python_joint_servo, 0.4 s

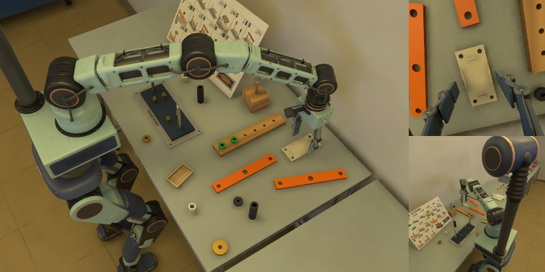R joints 28 73 -6 39 6 70 -31, 629 -342 53, -1 1 -100, 1 100 1, 72. Torso joints 376. Base. Camera -51 -852 1168, 30 50 -81, 85 -52 -1
arm.servo_j([0.487, 1.267, -0.098, 0.672, 0.101, 1.215, -0.540])
arm.gripper.move(0.072)
torso.move(0.376)
base.move(0.000, 0.000, 0.000)

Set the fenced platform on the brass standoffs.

arm.servo_j([0.486, 1.310, -0.097, 0.647, 0.101, 1.196, -0.536])
